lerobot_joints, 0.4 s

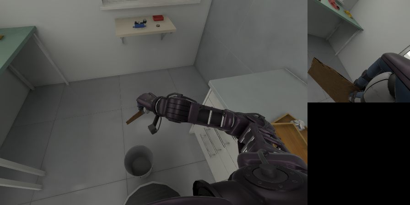R joints 35 47 -50 140 24 -71 44, 426 -58 942, 27 15 -95, 83 47 31, 0, tips 11 33 105, 17 43 106, 2 40 105, -10 40 102, -23 40 92. Torso joints 664. Base. Head -16 52. Camera 123 -22 1378, 59 -17 -79, -27 -96 0
{"j1.pos": 34.8, "j2.pos": 46.8, "j3.pos": -50.4, "j4.pos": 139.9, "j5.pos": 24.2, "j6.pos": -71.1, "j7.pos": 44.3, "grip.pos": 0, "thumb_x.pos": 11.4, "thumb_y.pos": 32.8, "thumb_z.pos": 104.6, "index_x.pos": 16.8, "index_y.pos": 42.9, "index_z.pos": 105.7, "middle_x.pos": 1.6, "middle_y.pos": 40.5, "middle_z.pos": 105.5, "ring_x.pos": -10.0, "ring_y.pos": 39.6, "ring_z.pos": 101.6, "little_x.pos": -23.0, "little_y.pos": 39.7, "little_z.pos": 91.9, "t1.pos": 663.6, "forward.pos": 0.0, "left.pos": 0.0, "turn_left.pos": 0.0, "pan.pos": -15.8, "tilt.pos": 52.1}

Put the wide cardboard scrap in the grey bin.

{"j1.pos": 34.8, "j2.pos": 46.9, "j3.pos": -50.4, "j4.pos": 140.0, "j5.pos": 24.2, "j6.pos": -71.0, "j7.pos": 44.4, "grip.pos": 0, "thumb_x.pos": 12.3, "thumb_y.pos": 54.6, "thumb_z.pos": 94.6, "index_x.pos": 16.2, "index_y.pos": 26.9, "index_z.pos": 98.0, "middle_x.pos": 3.7, "middle_y.pos": 32.3, "middle_z.pos": 101.0, "ring_x.pos": -9.6, "ring_y.pos": 38.1, "ring_z.pos": 101.0, "little_x.pos": -22.6, "little_y.pos": 40.2, "little_z.pos": 91.8, "t1.pos": 663.6, "forward.pos": 4.0, "left.pos": 12.1, "turn_left.pos": 3.3, "pan.pos": -15.8, "tilt.pos": 52.1}
